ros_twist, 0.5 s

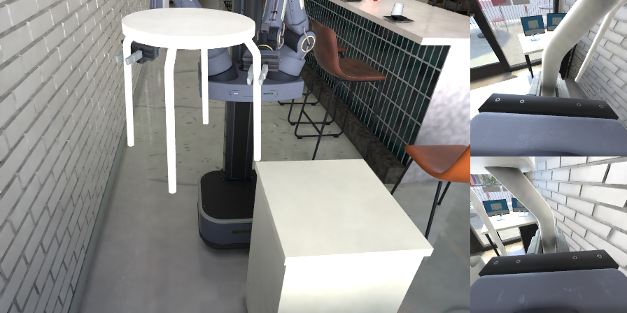R 467 -479 1156, 89 -43 -11, -43 -90 9, 24. L 580 -85 1133, 87 -34 -35, -39 -91 -9, 24. Camera 1589 -289 1504, -84 13 -53, 12 99 5

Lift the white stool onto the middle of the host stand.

right_twist: {linear: {x: 0.171, y: 0.164, z: 0.059}, angular: {x: 0.00, y: 0.00, z: 0.44}}
right_gripper: {position: 0.000}
left_twist: {linear: {x: -0.007, y: 0.191, z: 0.058}, angular: {x: -0.01, y: -0.01, z: 0.43}}
left_gripper: {position: 0.000}
